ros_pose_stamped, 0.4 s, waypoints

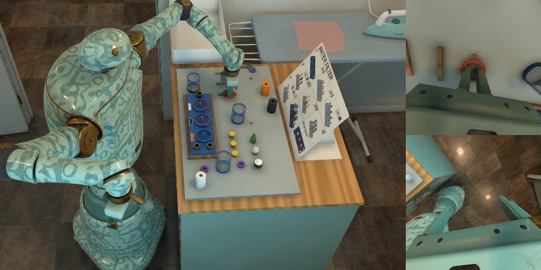R 306 -456 1232, 1 0 -100, 0 -100 0, 110. L 412 437 914, 0 1 -100, 34 -94 -1, 14. Base. Camera 673 -1069 2427, -15 62 -77, 96 27 3
right_pose: {position: {x: 0.3060, y: -0.4557, z: 1.2321}, orientation: {x: 1.000, y: 0.000, z: 0.003, w: 0.002}}
right_gripper: {position: 0.1100}
left_pose: {position: {x: 0.4119, y: 0.4373, z: 0.9140}, orientation: {x: -0.985, y: -0.174, z: 0.002, w: 0.003}}
left_gripper: {position: 0.0138}
base: {forward: 0.0000, left: 0.0000, turn_left: 0.000}

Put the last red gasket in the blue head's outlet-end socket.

right_pose: {position: {x: 0.3060, y: -0.4558, z: 1.2321}, orientation: {x: 1.000, y: 0.000, z: 0.003, w: 0.002}}
left_pose: {position: {x: 0.4118, y: 0.4375, z: 0.9136}, orientation: {x: -0.985, y: -0.174, z: -0.002, w: 0.001}}
left_gripper: {position: 0.0228}
base: {forward: 0.0000, left: -0.0001, turn_left: 0.000}
